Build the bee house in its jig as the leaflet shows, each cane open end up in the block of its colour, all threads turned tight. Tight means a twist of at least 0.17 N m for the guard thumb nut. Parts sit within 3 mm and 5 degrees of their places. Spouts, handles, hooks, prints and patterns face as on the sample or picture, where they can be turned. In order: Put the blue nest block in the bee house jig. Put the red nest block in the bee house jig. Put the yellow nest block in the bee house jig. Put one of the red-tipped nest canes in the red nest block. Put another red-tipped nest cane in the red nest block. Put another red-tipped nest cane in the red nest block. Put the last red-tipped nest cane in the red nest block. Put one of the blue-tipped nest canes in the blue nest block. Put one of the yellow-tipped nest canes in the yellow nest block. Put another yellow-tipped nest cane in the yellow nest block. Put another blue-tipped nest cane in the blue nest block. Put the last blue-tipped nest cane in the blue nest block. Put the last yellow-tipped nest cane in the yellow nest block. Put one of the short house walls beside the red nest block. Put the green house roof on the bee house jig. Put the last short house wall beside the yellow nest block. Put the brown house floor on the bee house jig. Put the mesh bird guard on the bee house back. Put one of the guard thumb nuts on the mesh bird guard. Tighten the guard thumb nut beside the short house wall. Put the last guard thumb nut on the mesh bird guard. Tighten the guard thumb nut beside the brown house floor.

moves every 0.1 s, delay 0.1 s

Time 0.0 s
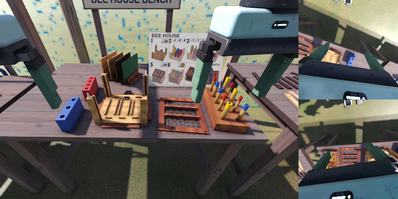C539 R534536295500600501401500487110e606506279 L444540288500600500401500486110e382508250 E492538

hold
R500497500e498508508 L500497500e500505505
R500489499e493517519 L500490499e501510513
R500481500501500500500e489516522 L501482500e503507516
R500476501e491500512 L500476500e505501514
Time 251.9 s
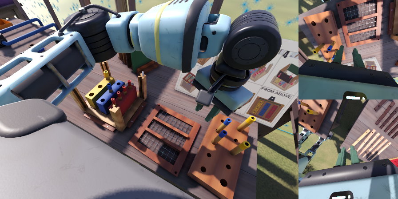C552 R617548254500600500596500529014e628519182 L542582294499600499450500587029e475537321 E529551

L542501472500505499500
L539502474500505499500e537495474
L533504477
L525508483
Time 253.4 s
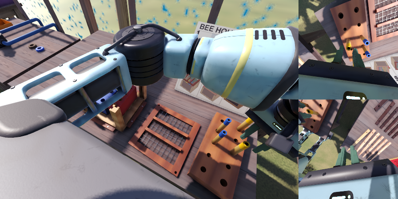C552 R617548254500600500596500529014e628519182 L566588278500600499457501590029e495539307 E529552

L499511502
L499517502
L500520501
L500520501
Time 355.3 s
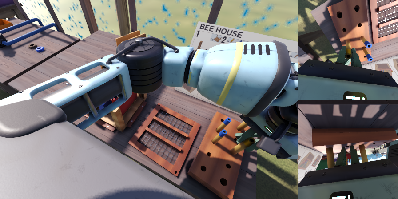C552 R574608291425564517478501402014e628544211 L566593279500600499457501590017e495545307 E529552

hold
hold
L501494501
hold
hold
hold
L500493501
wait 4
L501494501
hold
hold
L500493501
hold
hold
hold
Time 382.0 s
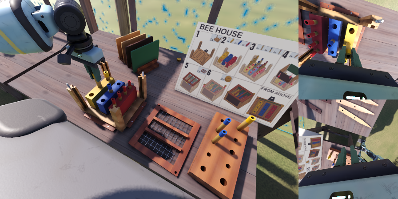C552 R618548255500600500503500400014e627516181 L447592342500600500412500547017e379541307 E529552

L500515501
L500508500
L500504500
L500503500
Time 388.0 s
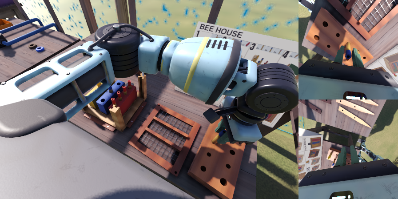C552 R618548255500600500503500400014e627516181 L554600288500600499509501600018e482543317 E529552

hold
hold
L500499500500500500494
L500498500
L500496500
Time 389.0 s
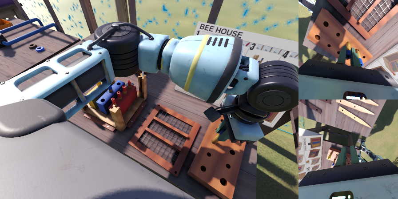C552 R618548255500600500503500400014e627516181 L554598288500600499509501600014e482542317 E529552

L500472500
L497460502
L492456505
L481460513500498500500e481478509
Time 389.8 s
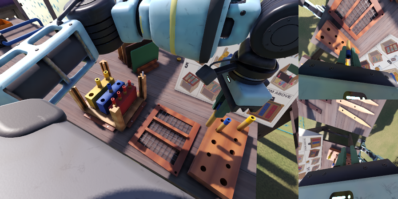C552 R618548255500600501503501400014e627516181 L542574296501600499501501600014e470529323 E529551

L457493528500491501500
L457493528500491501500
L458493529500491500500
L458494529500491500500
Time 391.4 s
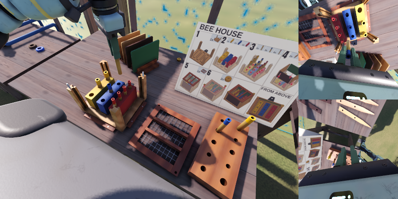C552 R618548255500600500503500400014e627516181 L469568345501600499447501585014e398534320 E529552

L497525503e493509497
L500520500501500500500
L500514499
L500507500
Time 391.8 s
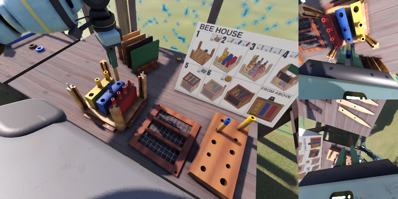C552 R618548255500600500503500400014e627516181 L466577347501600499447501585014e396537319 E529552

hold
hold
hold
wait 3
L500502500
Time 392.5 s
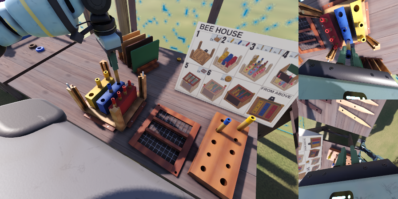C552 R618548255500600500503500400014e627516181 L466579347501600500447501585014e396538319 E529552

L499504500
L499505500500500501500
L500506500
L500507500
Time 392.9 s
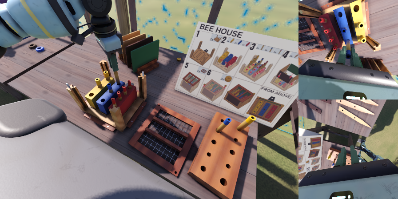C552 R618548255500600500503500400014e627516181 L466581347500600500447500585014e396538319 E529552

L500507500
L500510500
L500515500
L500521500
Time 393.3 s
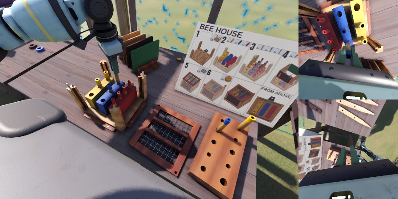C552 R618548255500600500503500400014e627516181 L466585347500600500447500585014e396539319 E529552

L500526501
L500526500
L500523500
L500515500
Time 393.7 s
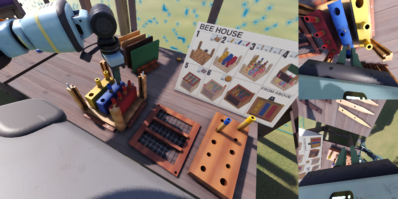C552 R618548255500600500503500400014e627516181 L466596347500600500447500585014e395544319 E529552

L499508500
L500504500
L500503500
hold
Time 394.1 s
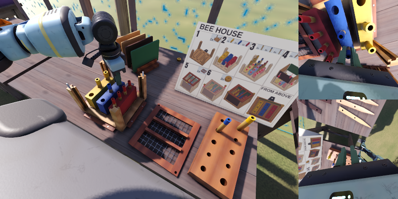C552 R618548255500600500503500400014e627516181 L466599347500600500447500585014e395545319 E529552

hold
hold
L500500500500500500512
hold
hold
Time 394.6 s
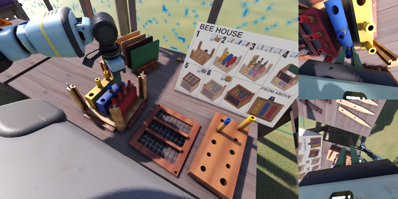C552 R618548255500600500503500400014e627516181 L466599347500600500447500585025e395545319 E529552

hold
L500492500e499494500
L500478500e499489500
L501464500
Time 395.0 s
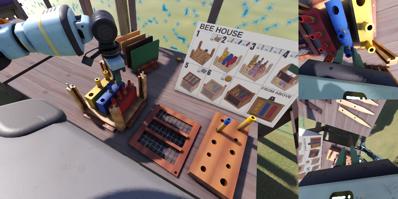C552 R618548254500600500503500400014e627516181 L466596347500600500447500585026e395543319 E529552

L502453499
L511456494500502500500
L525469487500505500500
L538484481500509500500
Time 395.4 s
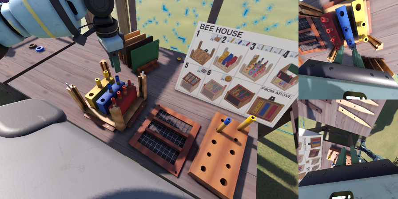C552 R618548255500600500503500400014e627516181 L472577344500600500450500587026e400537321 E529552

L545494478500513500500e536494515
L548501476500515500500e539493514
L548503475500515500500
L549504475500514500500
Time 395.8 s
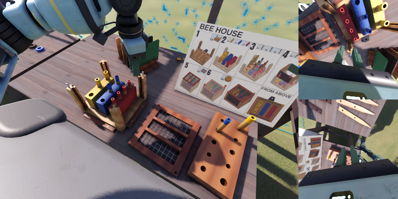C552 R618548255500600500503500400014e627516181 L489576335500600500467500594026e412535326 E529552

L549505475499513500500
L549504475500513500500
L549504475500513500500e549497502
L548504475500513499500e548497499
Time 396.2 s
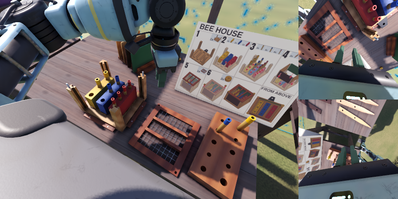C552 R618548255500600500503500400014e627516181 L510578324499600500486500599026e432535330 E529552

L548504475500514499500e549498496
L548505475500514500500
L549503475500513499500
L549504475500513499500
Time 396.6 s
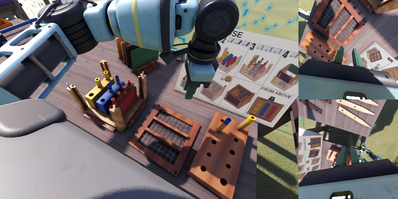C552 R618548255500600500503500400014e627516181 L531580313500600499507501600026e454534328 E529552

L548504476500514500500
L544504477500515500500e543499481
L539505479500514499500e537497481
L532506484500510499500e530502483
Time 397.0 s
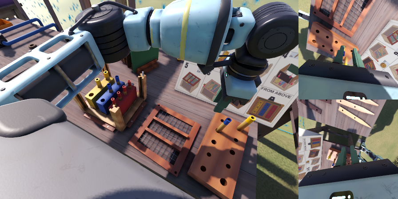C552 R618548255500600500503500400014e627516181 L553582302500600499530501595026e479535319 E529552

L525510488e525504485
L516513492e514506491
L507512497
L501510500
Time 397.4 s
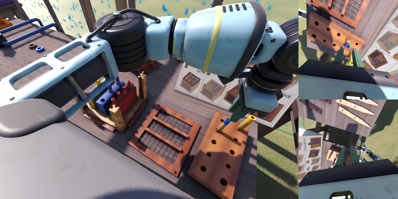C552 R618548255500600500503500400014e627516181 L561586298500600499534501594026e486536314 E529551

hold
L500502500
hold
hold
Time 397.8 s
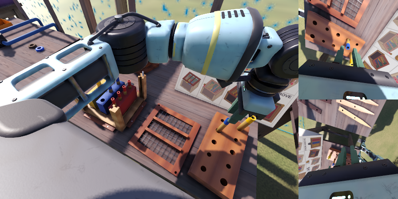C552 R618548255500600500503500400014e627516181 L561588298500600499534501594026e486537314 E529552

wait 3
L499507499
L499514499
L499519499
L500520500
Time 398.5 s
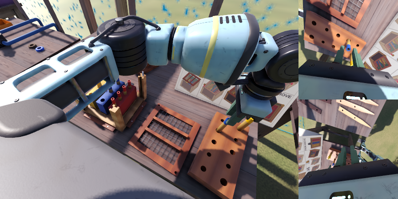C552 R618548255500600500503500400014e627516181 L561591298500600499534501594026e486539315 E529552

L500519500500501500500
L500515500
L500509500
hold
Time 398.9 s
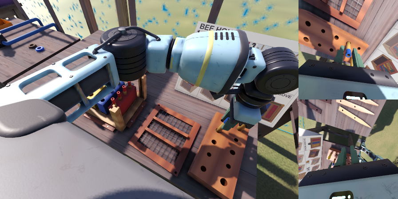C552 R618548255500600500503500400014e627516181 L561599298500600499535501594026e486544315 E529552

hold
hold
L500500500500500500483
hold
hold
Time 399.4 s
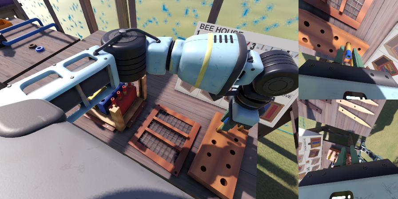C552 R618548255500600500503500400014e627516181 L561600298500600499535501594016e486544315 E529552

hold
L500499500
L500498500500500500494
L500497500
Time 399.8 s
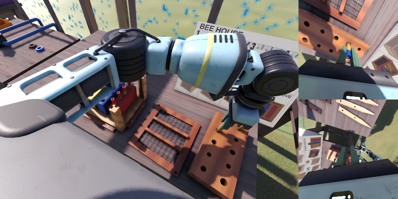C552 R618548255500600500503500400014e627516181 L561599298500600499535501594014e486544315 E529552

L500497500
L500498500
L500499500
hold
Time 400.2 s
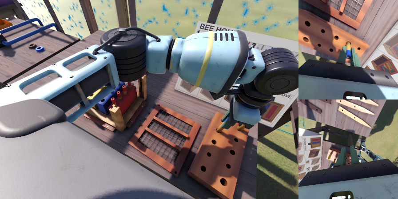C552 R618548255500600500503500400014e627516181 L561598298500600499535501594014e486544315 E529552

hold
L500486500
L499472500
L496460501e498477501
L489455502500499500500e492473504
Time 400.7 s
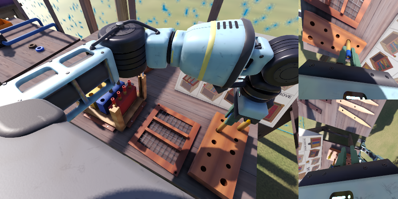C552 R618548255500600500503500400014e627516181 L560590298500600499535501594014e486541315 E529552

L476459506500498500500e480476511
L463469510500496500500
L454481512500495500500
L450488512499494501500
